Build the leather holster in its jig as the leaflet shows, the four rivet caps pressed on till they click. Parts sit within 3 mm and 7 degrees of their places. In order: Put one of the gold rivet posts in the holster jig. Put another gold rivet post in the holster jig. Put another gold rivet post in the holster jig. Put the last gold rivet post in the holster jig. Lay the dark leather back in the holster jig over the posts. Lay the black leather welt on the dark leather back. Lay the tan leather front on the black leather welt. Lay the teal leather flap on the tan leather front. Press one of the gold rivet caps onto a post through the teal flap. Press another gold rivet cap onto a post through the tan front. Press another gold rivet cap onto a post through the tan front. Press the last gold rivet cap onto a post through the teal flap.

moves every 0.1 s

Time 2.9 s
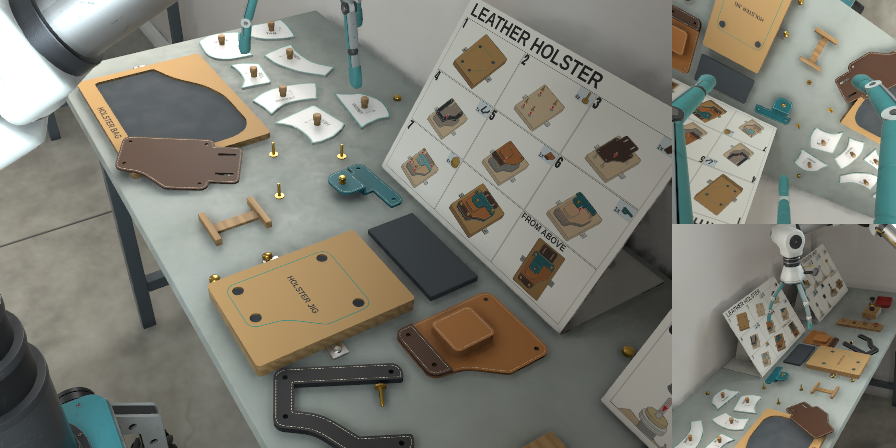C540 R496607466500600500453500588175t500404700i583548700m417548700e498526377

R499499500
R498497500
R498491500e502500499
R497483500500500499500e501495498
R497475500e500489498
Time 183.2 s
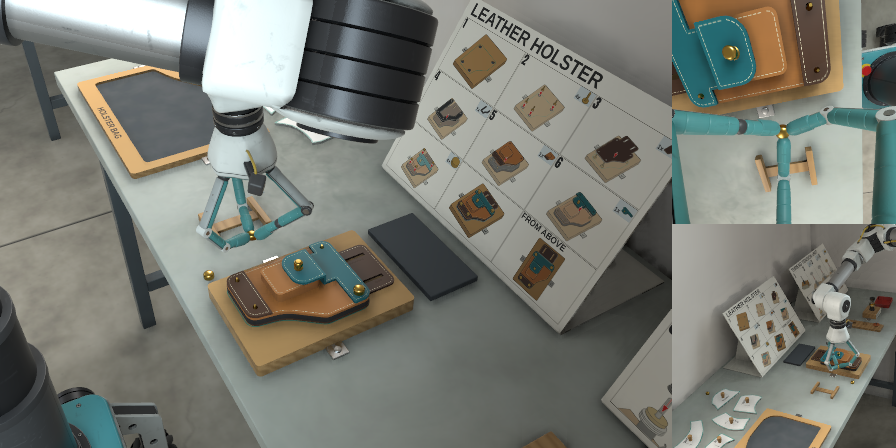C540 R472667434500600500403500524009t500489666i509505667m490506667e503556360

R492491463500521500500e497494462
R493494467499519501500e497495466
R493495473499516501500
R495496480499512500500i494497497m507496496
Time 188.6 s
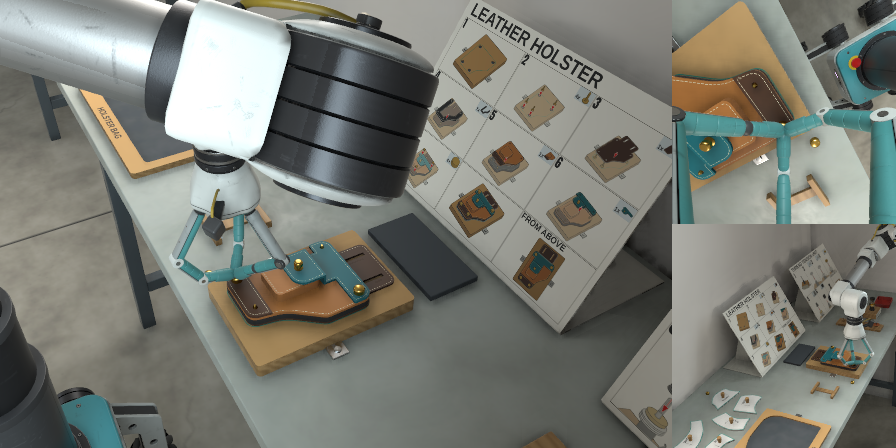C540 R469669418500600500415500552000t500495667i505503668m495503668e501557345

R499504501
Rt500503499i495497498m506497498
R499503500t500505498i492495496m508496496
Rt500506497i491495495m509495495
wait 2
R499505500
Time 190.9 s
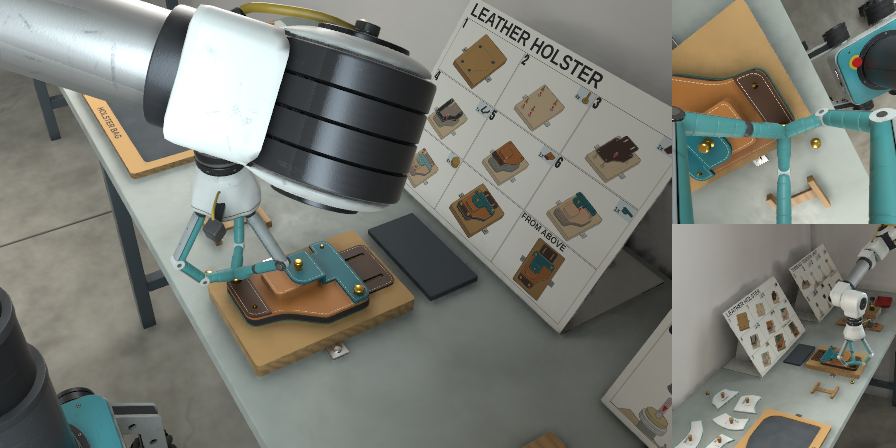C540 R469669418500600500415499552000t500495666i504503666m496502667e500558345

R495488504500493500500e502491505
R490491509500485500500
R484499515500474500500t500501499i497498498m504498498
R479507520500467500500t500492501i506503500m495503500
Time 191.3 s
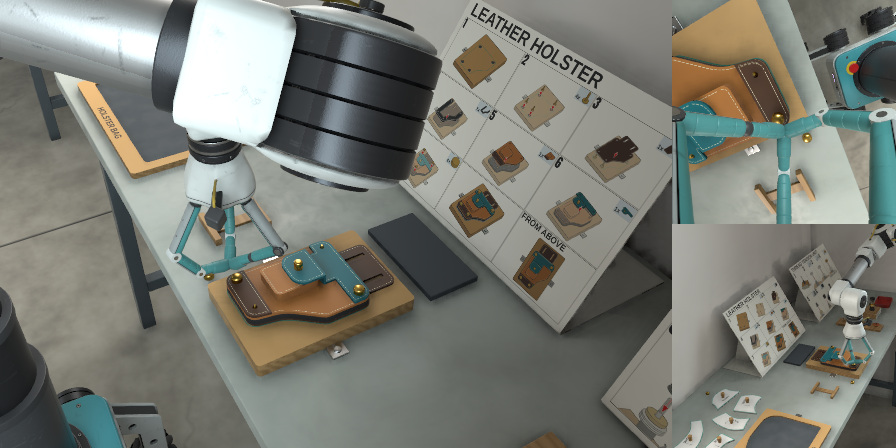C540 R466667421499600500408499539000t500495666i504503667m496502667e501556349

R478512522500464499500t500487501i511506500m489507500
R478513520500465499500t500488501i511506501m489507500e502505536
R482510517500471499500i507504501
R487507512500478500500
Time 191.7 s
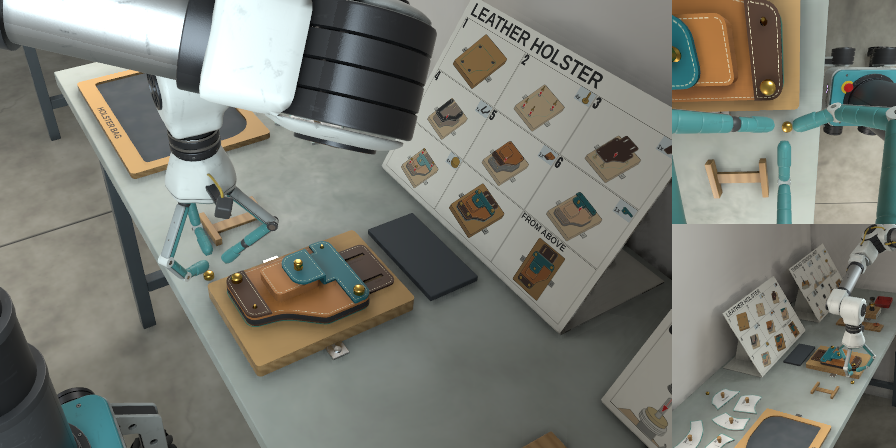C540 R460671428500600500400500500024t500481667i516509667m484509667e502558361

R491505508500486500500
R494503505500491500500
R496502503
hold
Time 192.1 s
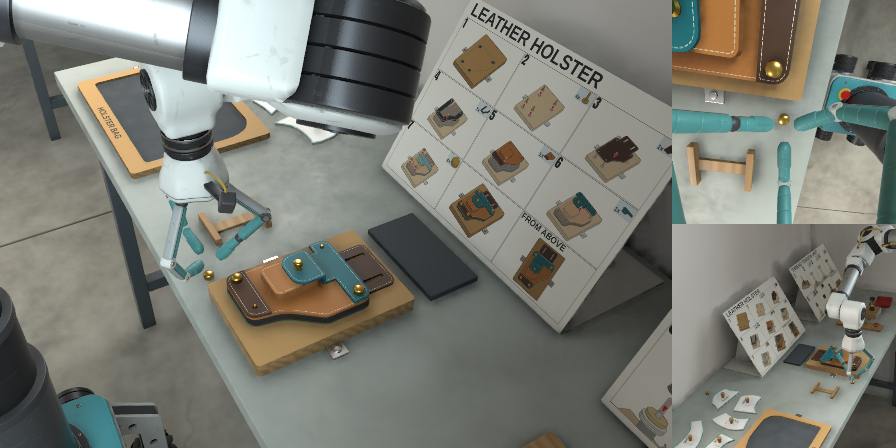C540 R457672430500600500401500486025t500481667i516509667m484510667e502558365

hold
hold
R498504500
R498510500
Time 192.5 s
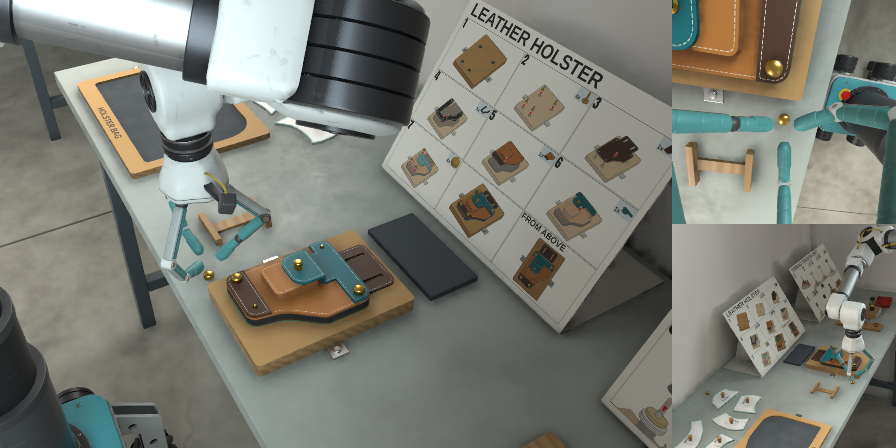C540 R457673430500600500401500486025t500481667i516509667m484510667e502559365

R498515500
R498517500
R498515501
R498512501
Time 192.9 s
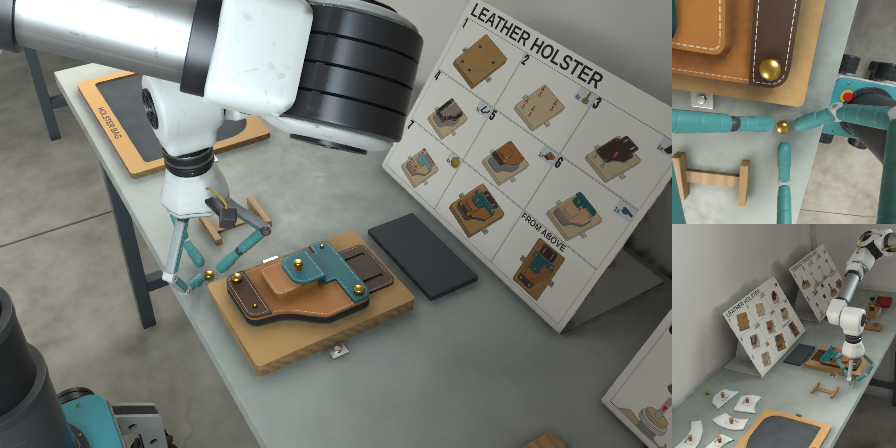C540 R457679430500600500401500486025t500481667i516509667m484510667e501562366

R499508501
R499505500
hold
R499501500
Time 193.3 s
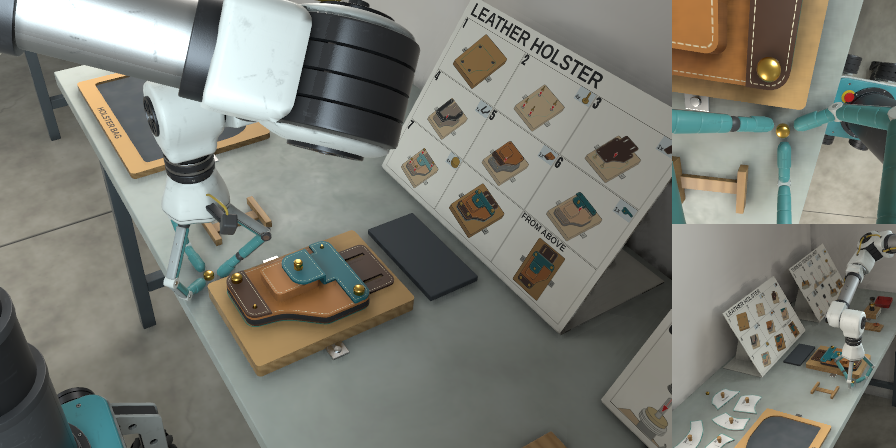C540 R457681430500600500401500486025t500481667i516509667m484510667e501564367

hold
Rt500504500i496498500m504497500
Rt500504501
Rt500504501i496498500m504497500
Rt500504501i496498500m504498500
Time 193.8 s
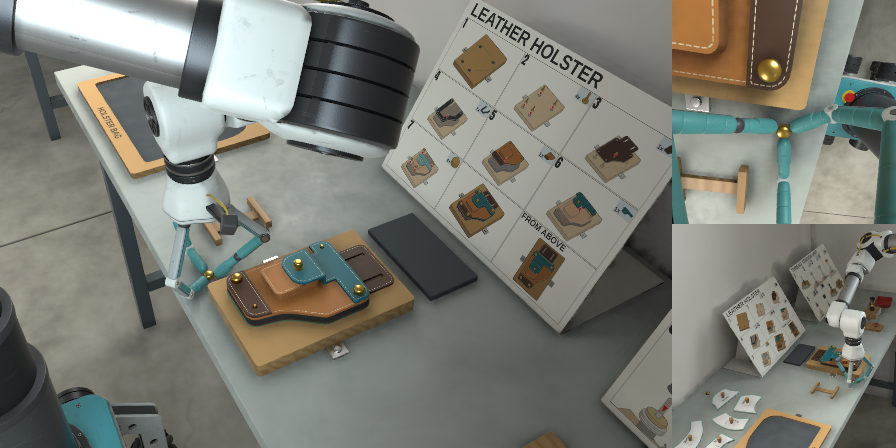C540 R457681430500600500401500486015t500486667i512507667m488507667e501564367

Rt500504500i496498500m504498500
Rt500504500i496497500m504498500
Rt500501499i498499498m502499498
Rt500503498i495497497m505497497
Rt500505496i493496495m507496495
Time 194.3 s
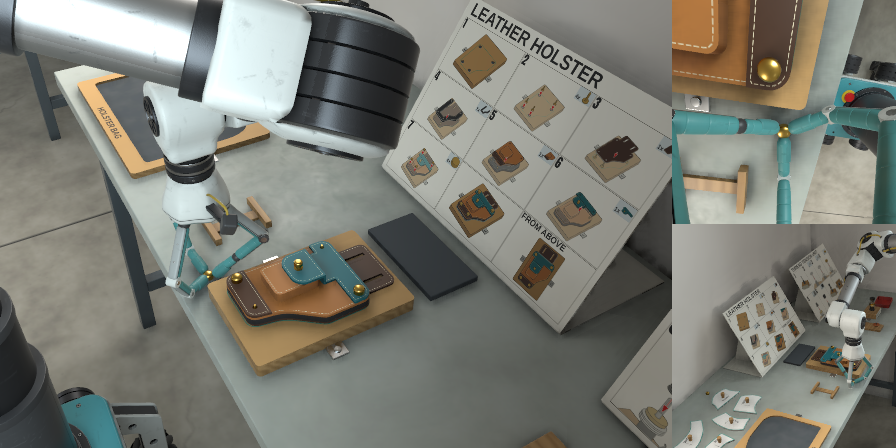C540 R457681430500600500401500486011t500488667i510506667m490506667e501564367

hold
R499498500
R499496500t500504499
R499493500e502494499
R499489501
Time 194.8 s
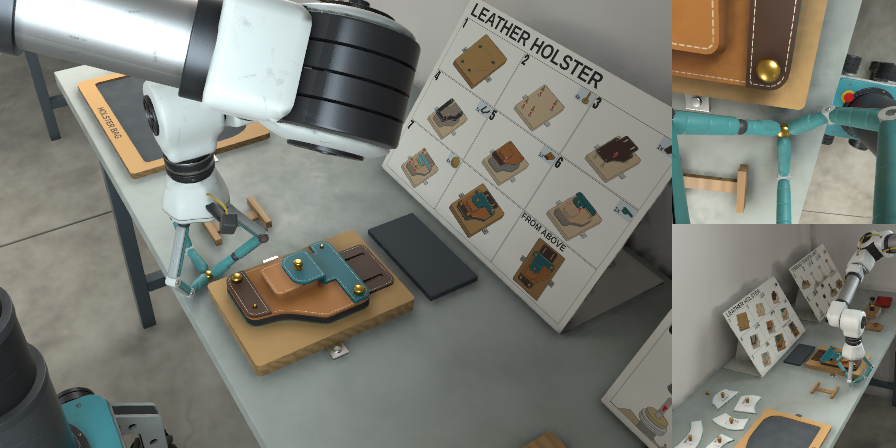C540 R457680430500600500401500486010t500489666i510506667m490505666e501563366

R499486501
R499484501
R499485500
R499487500
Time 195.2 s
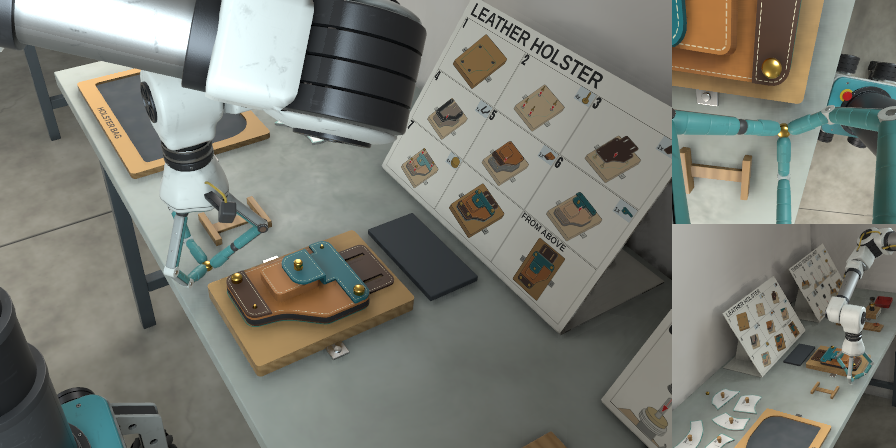C540 R457675430500600500401500486010t500489666i510506667m490505666e502561366

R499491500
hold
hold
hold
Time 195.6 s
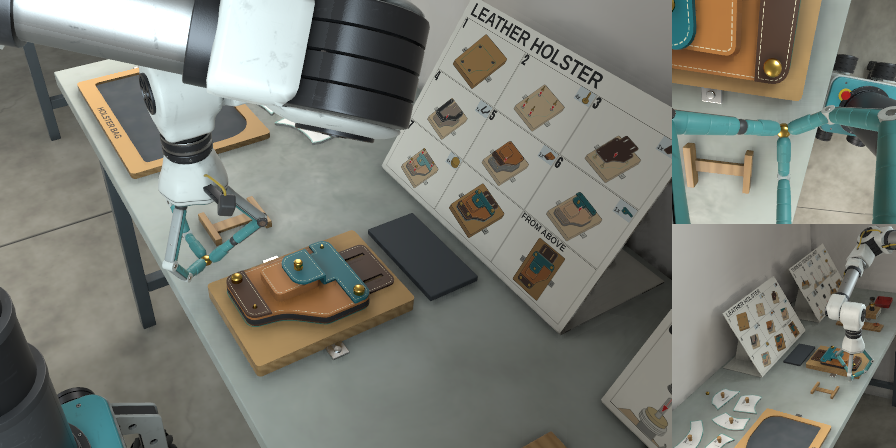C540 R457673430500600500401500486010t500489666i510506667m490505666e502559365

R499495500500502500500
R500489499500504500500
R503478495500509500500
R507470490500513500500e503481478
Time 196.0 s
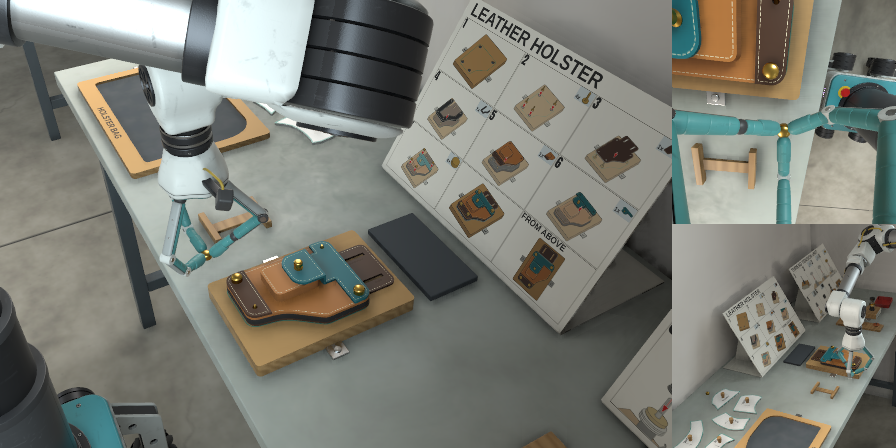C540 R458669429500600500400500492010t500489666i510506667m490505666e502558364

R516469479500517500500e502478463
R524474469500520500500e498480450
R530484462499522500500e495484440
R531492459500522500500e490488440
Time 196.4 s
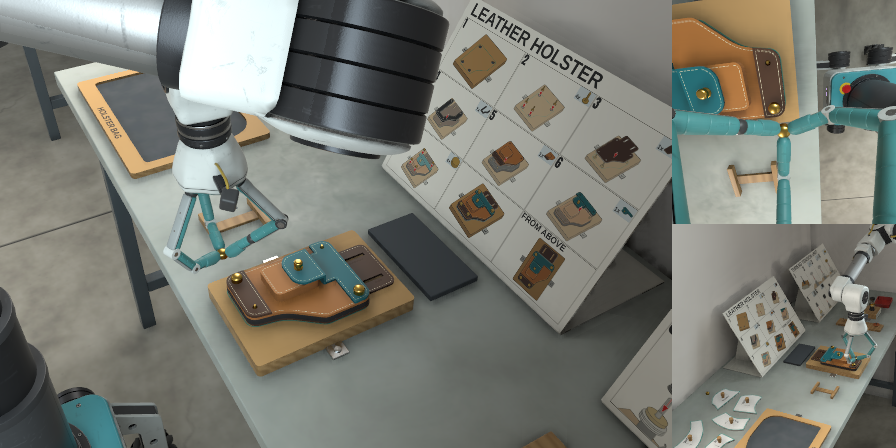C540 R466661419500600500401500516010t500489666i510506667m490505666e502551349

R528499463500519500500e489490447
R524502469500516500500
R517504477499512500500
R512505485499508500500
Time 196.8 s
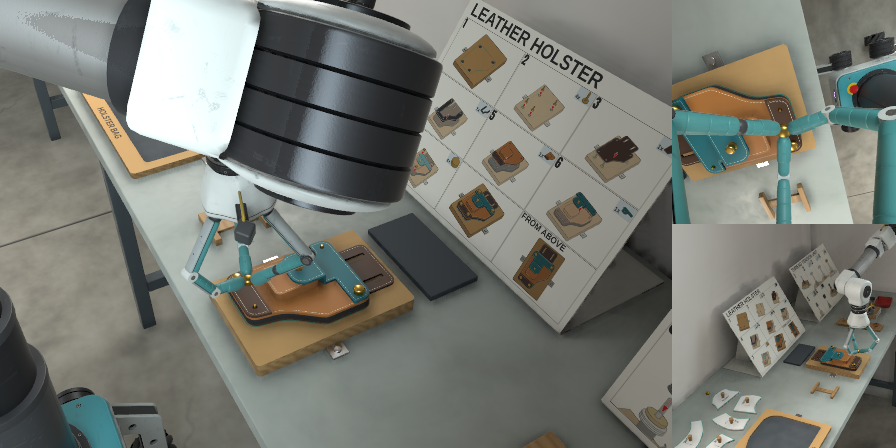C540 R475662408500600500406500533010t500489666i510506667m490505666e499549334

R506505492499505500500
R503504496
R500502499500502499500
hold
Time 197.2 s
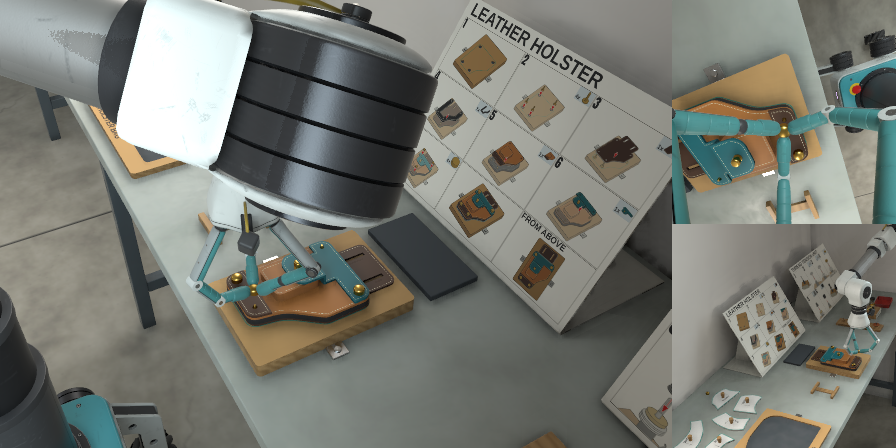C540 R476664406500600500407500537010t500489666i510506667m490505666e498549332

hold
R499499500500500500500
hold
hold
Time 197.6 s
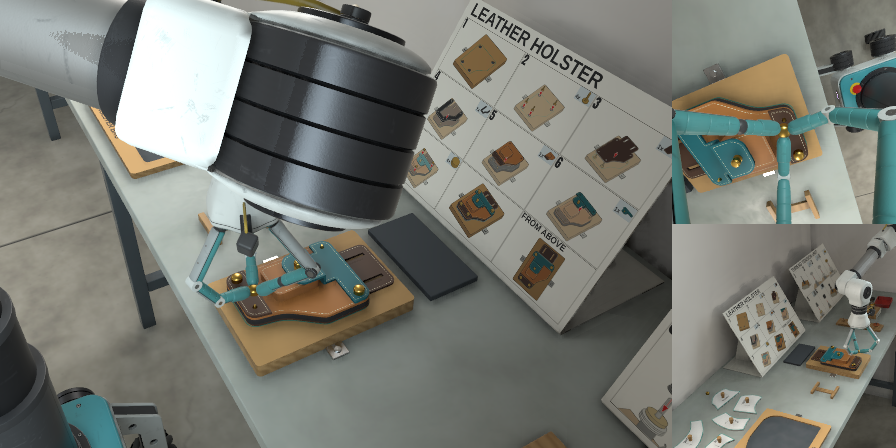C540 R476664406500600500407500537010t500489666i510506667m490505666e498549331

hold
R499504501
R499510501
R499514501
R499514501
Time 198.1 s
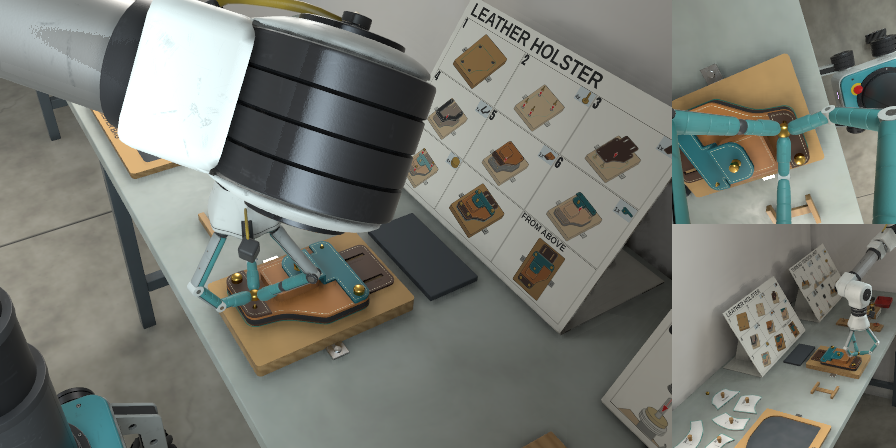C540 R476667406500600500407500537010t500489666i510506667m490505666e498551332

R498512500i493496495m507498497
R499509500
R499506500
hold
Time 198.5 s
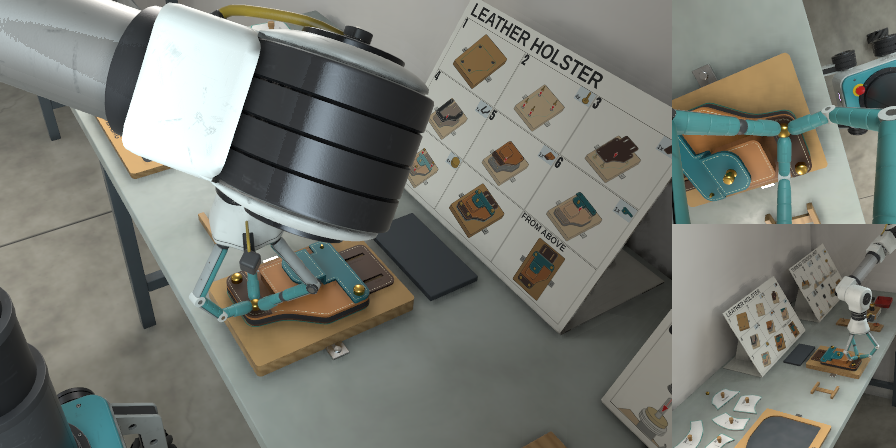C540 R476671406500600500407500537010t500489666i510506667m491506667e498553333

R498501500
hold
hold
R499500500t500502499i494497497m505497498
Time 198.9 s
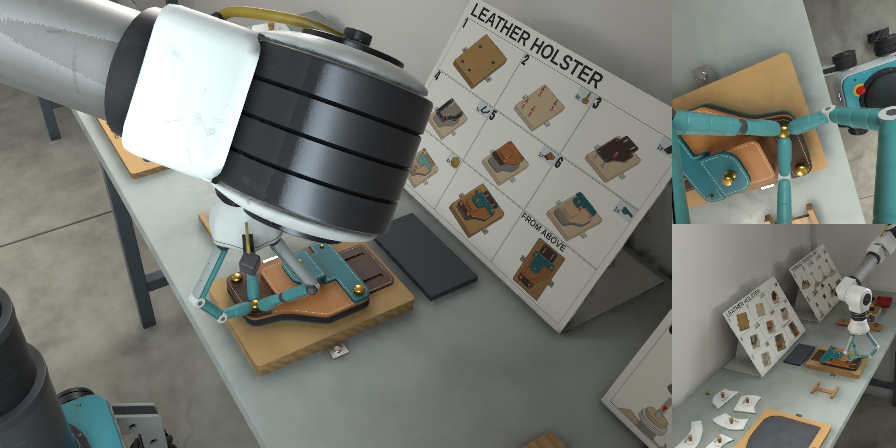C540 R476671406500600500407500537010t500489666i510506667m491506666e498553333

Rt500501500i498499499m502499499
R499499500t500499500i501500500m499500500
Rt500499500i501501500m499501500
R499496500t500498500i502501500m498501500
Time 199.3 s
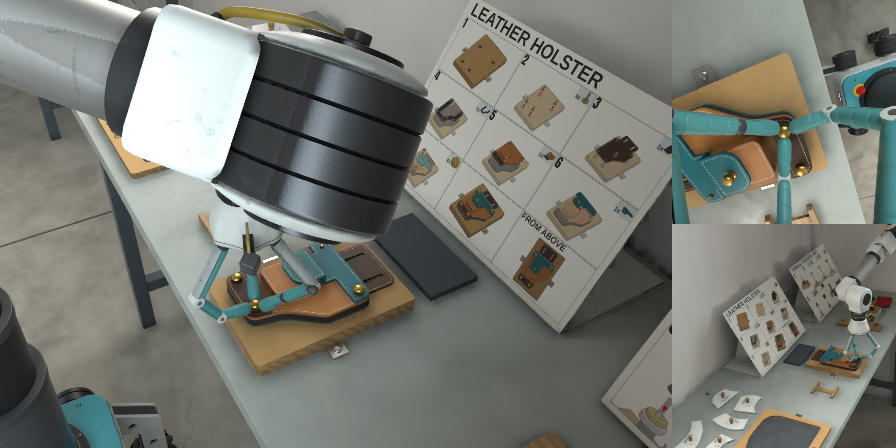C540 R476671406500600500407500537012t500488666i511507667m490506667e498553333

R498493501t500497500i502501500m498501500
R498490501t500496500i503501500m497502500
R498489501i502501500m497502500
Rt500498501
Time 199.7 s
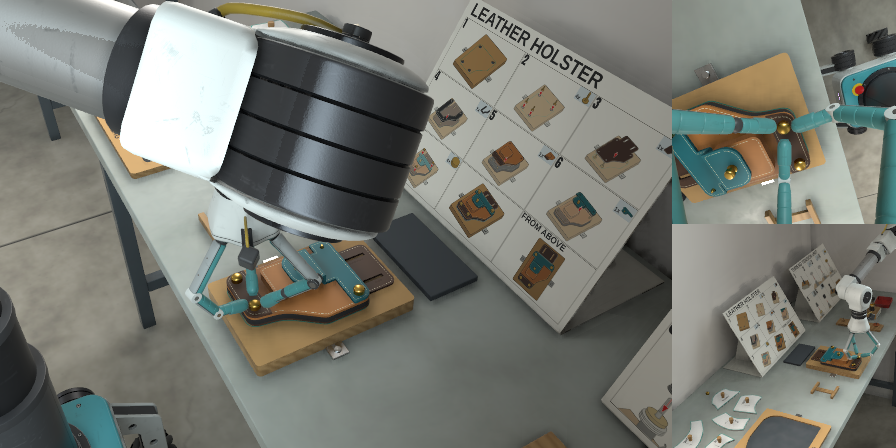C540 R476668406500600500407500537019t500484666i514508667m487508667e498552332

hold
R498498500
Rt500502501i498499501m502498501
Rt500504501i496498501m503497501
Rt500505500i496498500m504497500
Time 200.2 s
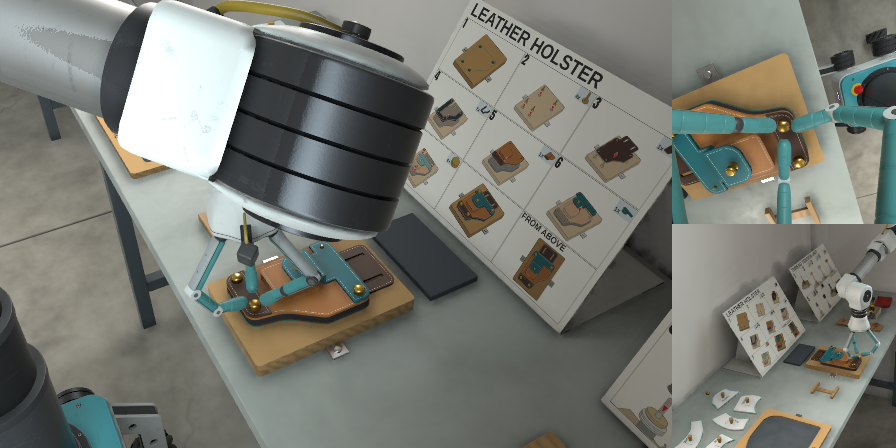C540 R476667406500600500407500537017t500485668i513507668m487507668e498552332

Rt500505500i495498500m505498500
Rt500505500i495497500m505498500
Rt500505500m504498500
Rt500505500i496497500m504497500
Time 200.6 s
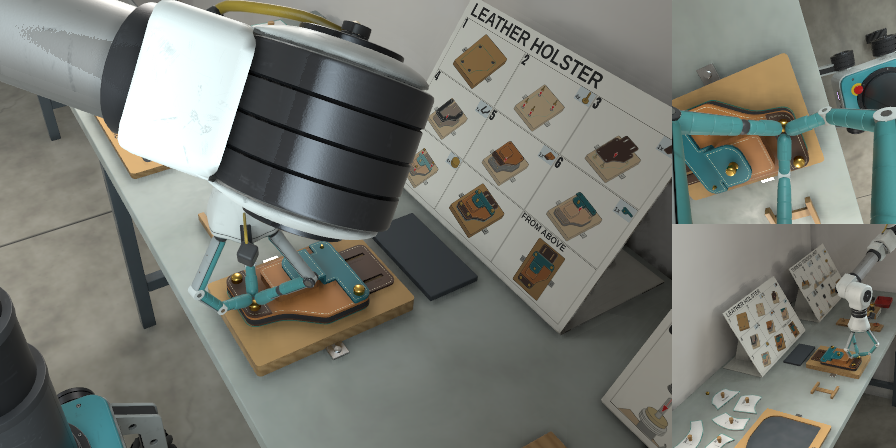C540 R476667406500600500407500537004t500492668i507504668m493505668e498552332

Rt500505500i495497500m504497500
Rt500504500m504497500
R499502501t500503498i496498498m503498498
R499504501t500504497i495498496m504497497
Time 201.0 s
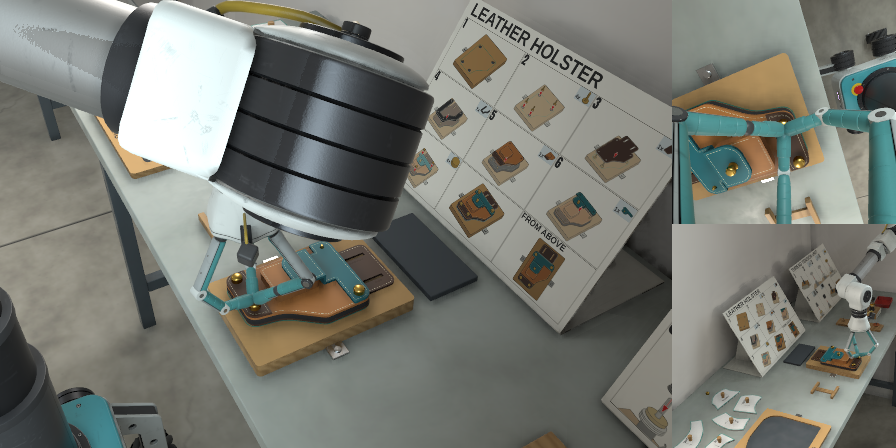C540 R476668406500600500407500537000t500495668i505503669m495503668e498552332

R499506501m505497497
R499505500i496497497e500500500
R499504500
Rt500505498i493496496m506496496
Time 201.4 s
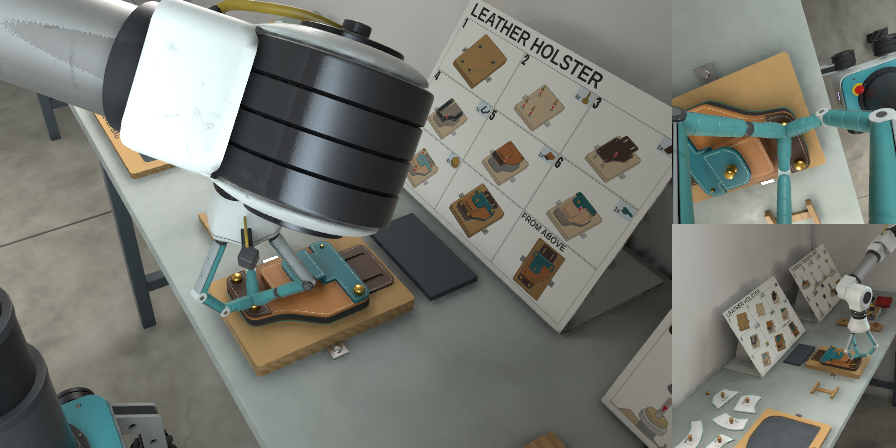C540 R476669407500600500407500537000t500495666i505503668m495503667e498552333

Rt500507497i491494495m509495495
hold
hold
R499505500
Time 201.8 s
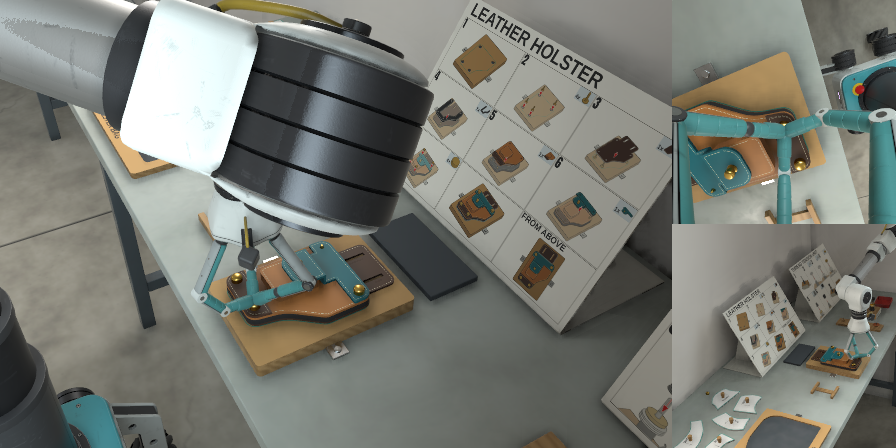C540 R476669407500600500407500537000t500496666i505503667m495503667e498552333

R499507500
R498510499
R498511499
R498513499
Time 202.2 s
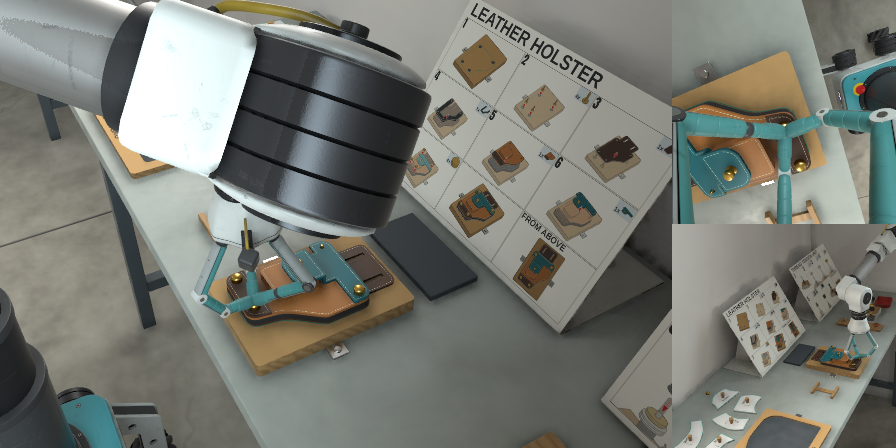C540 R476670407500600500407500537000t500496665i505503666m496503666e498552333

R499513499
R499513499
Ri491494497
R498509499
R498505499
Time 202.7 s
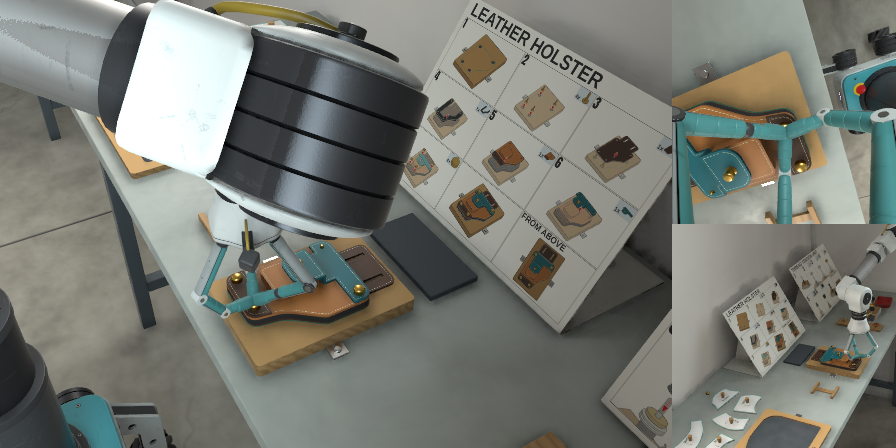C540 R476670407500600501407500537000t500496664i505504665m496504665e498553333

R498502499
R498500499
hold
hold
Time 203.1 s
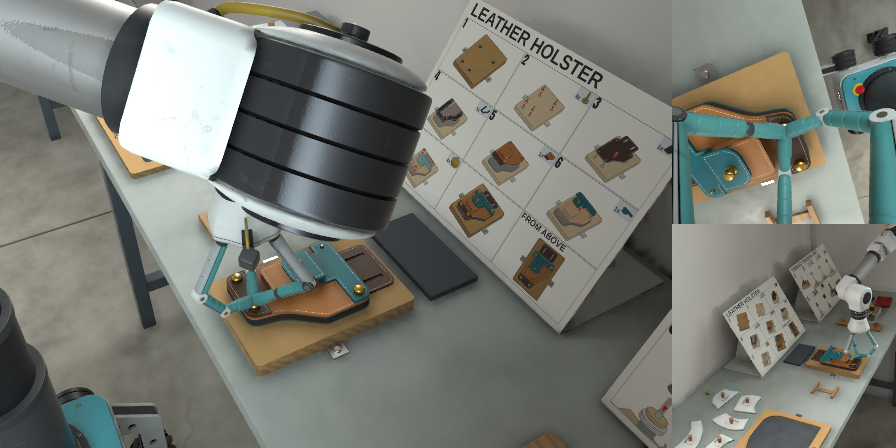C540 R476669407500600500407500537000t500496666i505503667m496503667e498553333

hold
R501497502t500504498i493495496m506496496
R505490506t500497499i500499498m499500498
R513478513t500488501i509504500m491505500
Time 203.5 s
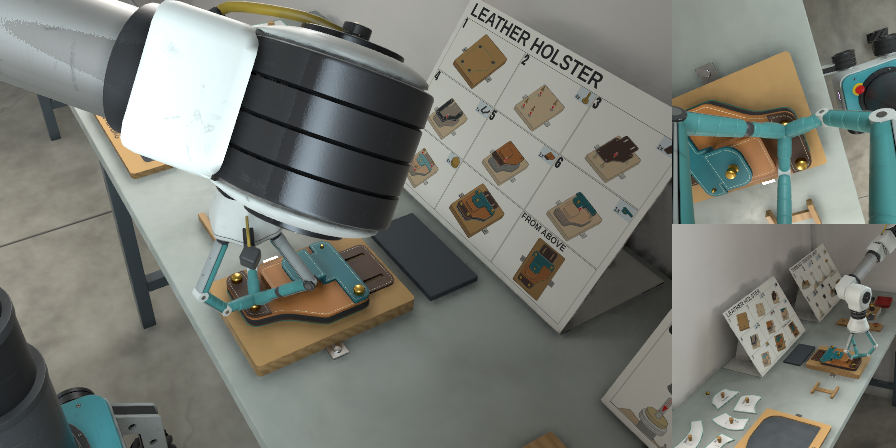C540 R477668407500600500407500537000t500495666i505503667m495503667e498552333

R520465520t500486501i512507500m489506501e504482505
R526455526i510506501e506475508
R529450529
R530448531m498501500
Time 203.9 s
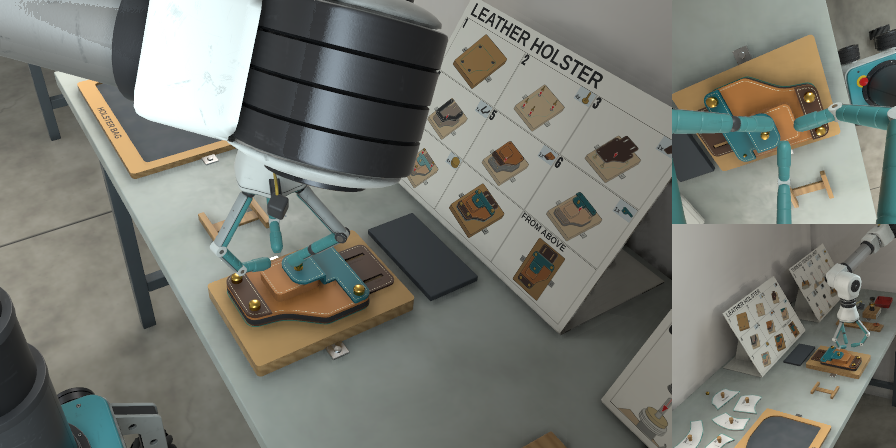C540 R485655415500600500407500537024t500481667i516509667m485509668e500545336

R530447531
R531446531
R531446531
R531446531
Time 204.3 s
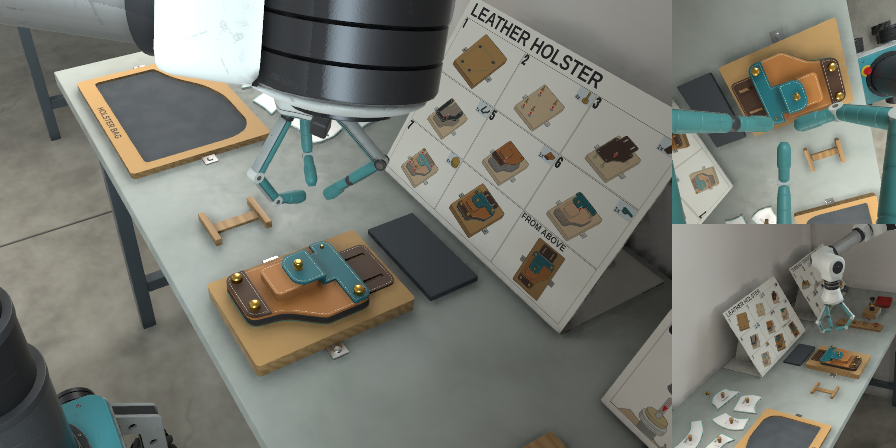C540 R496637425500600500407500537025t500481667i516509667m484510667e502538341

R531446531e504476519
R529449530
R527453527
R521462521
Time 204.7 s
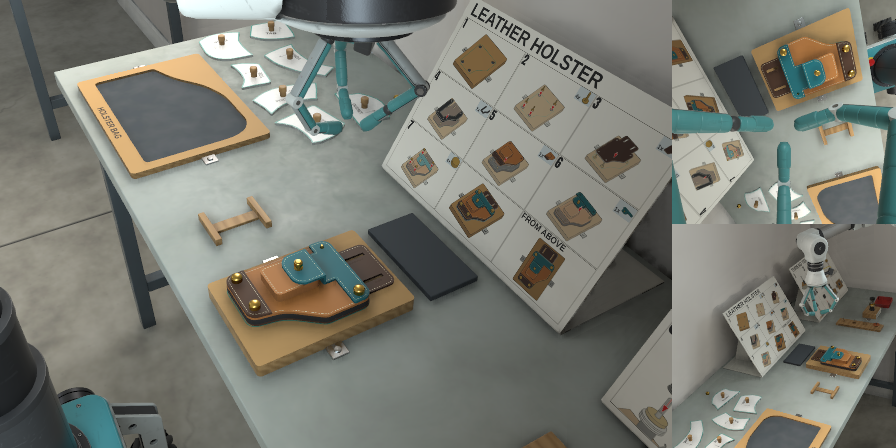C540 R506620435500600500407500537025t500481667i516509667m484510667e503530348

R516471516
R509481511
R505488507
R502493504
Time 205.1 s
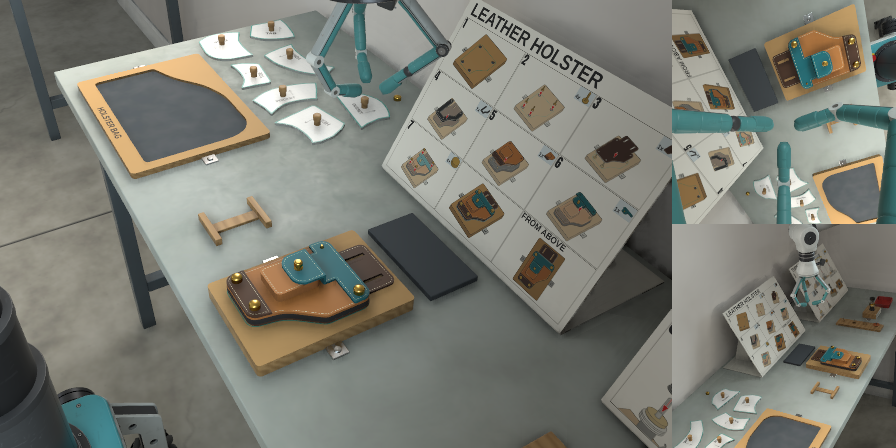C540 R511612440500600500407500537025t500481667i516509667m484510667e504527352

hold
hold
hold
hold
R498503500e500508498
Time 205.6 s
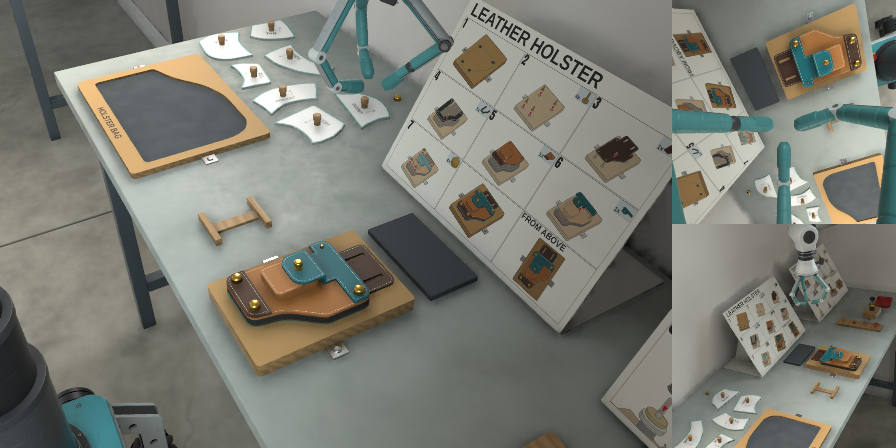C540 R512612440500600500407500537025t500481667i516509667m484510667e504527352

R498509500e502518498
R498517500e502531497
R499523500e503539497
R499530500e503545497
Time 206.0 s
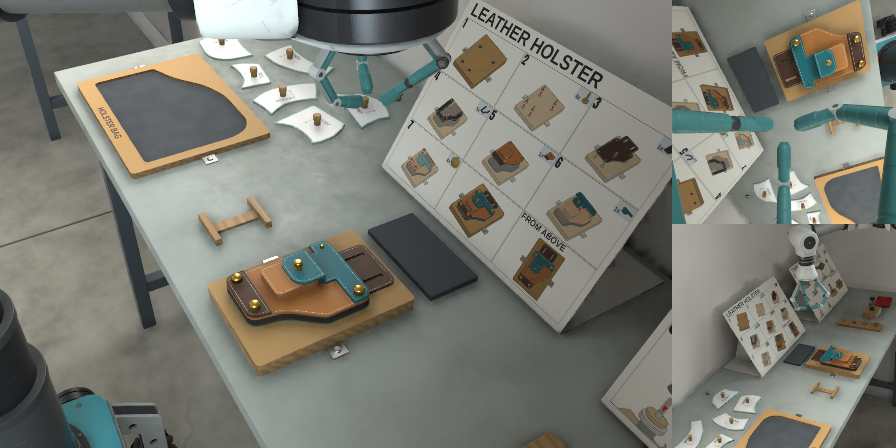C540 R511618440500600500407500537025t500481667i516509667m484510667e504535352

R499532500e503544498
R499528501e503538498
R498525501500500500500e503535499
R498523500e503533499
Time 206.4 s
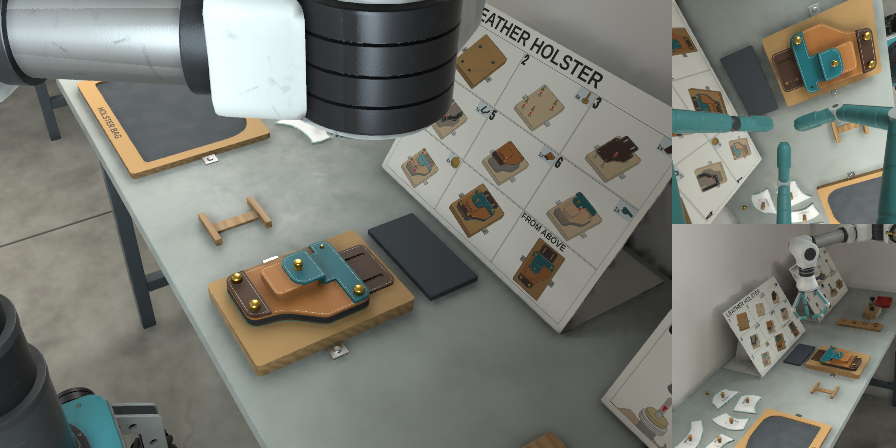C540 R511628440500600500407500537025t500481667i516509667m484510667e505548352

R499522500e503532498
R499521501e504531499
R499523501e504533499
R498525501e504535499
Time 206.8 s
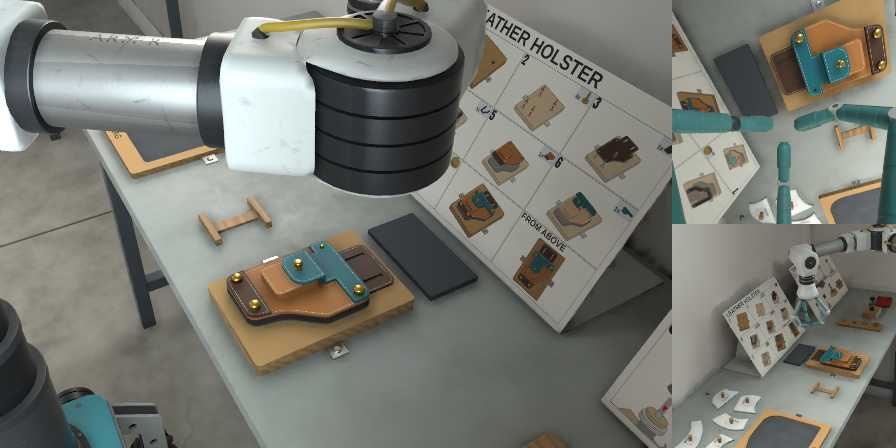C540 R512636440499600500407500537025t500481667i516509667m484510667e507559352

R499523500e504533498
R498522500e505533499
R499523500e505535499
R499523500e505536499
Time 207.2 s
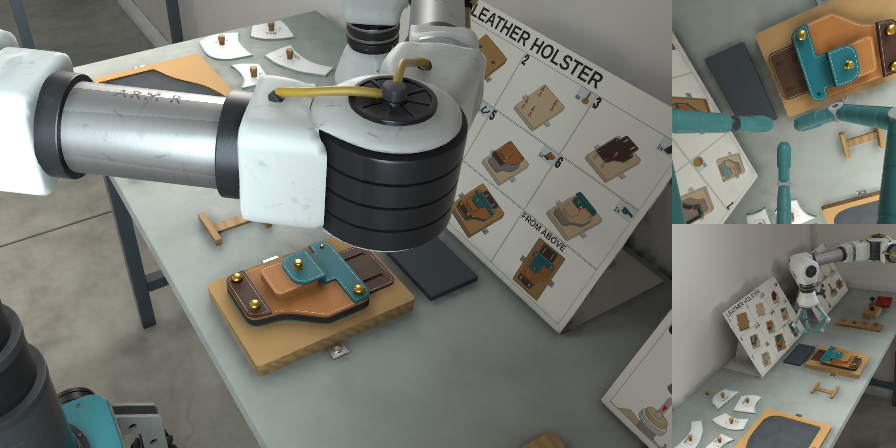C540 R511645440499600500407500537025t500481667i516509667m484510667e508570351

R499523500e505536499
R498519500e506535499
R498515501e506535499
Re504527500
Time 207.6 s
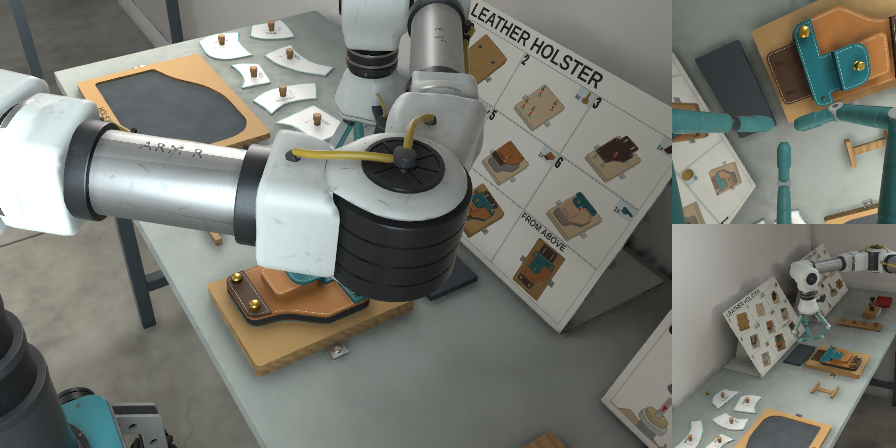C540 R511652440499600500407499537025t500481667i516509667m484510667e510582351

R499501501
R498498500
hold
hold
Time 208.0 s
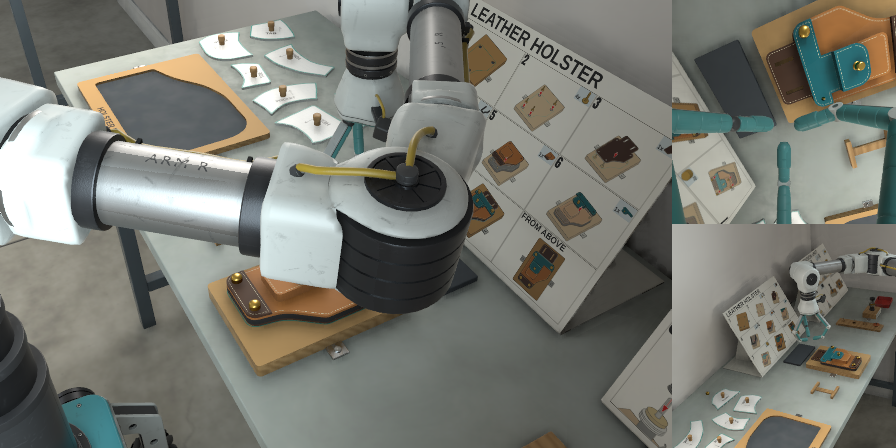C540 R511651440500600500407500537025t500481667i516509667m484510667e511586352

hold
hold
B500501500
B501508500
R499499501 B503520500
